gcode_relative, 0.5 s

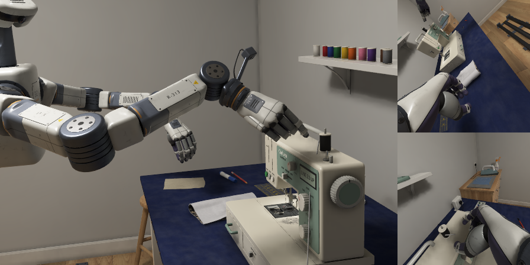R 745 -460 1102, 73 15 -67, 21 -98 0, 29, tips 15 16 124, 15 77 125, 6 44 74, -10 40 66, -21 39 60. L 570 203 895, 17 3 -98, -25 97 -2, 19, tips 15 -30 124, 21 -63 125, 4 -64 125, -13 -64 122, -28 -66 109. Base. Camera 329 -1536 1342, 17 96 -20, 98 -19 -5

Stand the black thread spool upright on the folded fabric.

T1 G91 G1 X23.8 Y2.3 Z-10.0 A0.0 B0.0 C0.0 S15.9
T1 M100 (thumb) 1.5 11.6 -1.2
T1 M100 (index) 1.3 -11.5 -1.2
T1 M100 (middle) 0.0 -0.1 -1.1
T1 M100 (little) -0.3 0.0 -1.2
T2 G91 G1 X-0.4 Y0.2 Z0.2 A0.0 B0.0 C0.0 S18.4
